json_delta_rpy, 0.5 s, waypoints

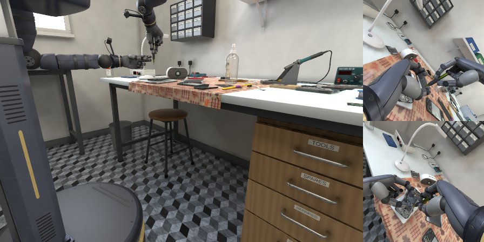R 538 -1 928, 11 3 -99, 93 35 12, 4, tips 15 37 124, 24 56 126, 6 56 125, -10 42 56, -22 42 51. L 530 36 893, 28 -96 0, -96 -28 0, 30, tips 15 -25 124, 24 -70 125, 6 -70 125, -10 -40 66, -21 -39 59. Base. Camera -283 -670 856, 82 49 -29, 52 -86 0

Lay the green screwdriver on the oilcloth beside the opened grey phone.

{"right": {"position": {"x": -0.1, "y": 0.2, "z": 0.1}, "grip": 0.00, "thumb": {"thumb_x": 1.3, "thumb_y": 11.0, "thumb_z": -3.7}, "index": {"index_x": -1.7, "index_y": -7.4, "index_z": -2.7}, "middle": {"middle_x": 0.0, "middle_y": -5.3, "middle_z": -2.6}, "ring": {"ring_x": -0.5, "ring_y": -0.5, "ring_z": 0.7}, "little": {"little_x": 0.4, "little_y": 0.0, "little_z": -0.1}}, "left": {"position": {"x": 7.0, "y": -28.4, "z": -0.1}, "rotation": {"roll": 0.0, "pitch": 0.0, "yaw": 0.1}, "grip": 0.28, "thumb": {"thumb_x": -0.9, "thumb_y": 1.4, "thumb_z": 0.1}, "index": {"index_x": 0.0, "index_y": 1.2, "index_z": 0.9}, "middle": {"middle_x": 0.2, "middle_y": 0.2, "middle_z": 0.1}, "ring": {"ring_x": 0.0, "ring_y": 0.0, "ring_z": 0.7}, "little": {"little_x": -0.3, "little_y": 0.1, "little_z": 0.8}}}
